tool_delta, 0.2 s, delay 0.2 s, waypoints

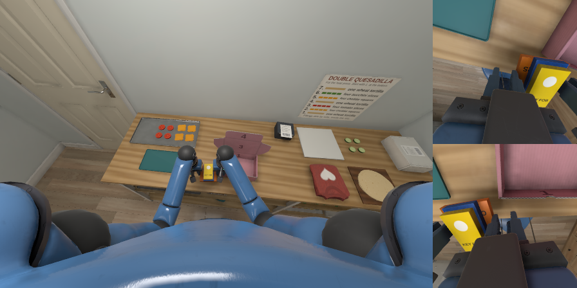R 23 778 309, -7 100 0, 100 7 0, 24. L -115 778 309, 6 100 0, 100 -6 0, 24. Base. Head 0 57. Camera 909, 0 84 54, 100 0 0

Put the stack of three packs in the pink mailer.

R500497499502500500502 L501502499498500501502 B496484493 E497500
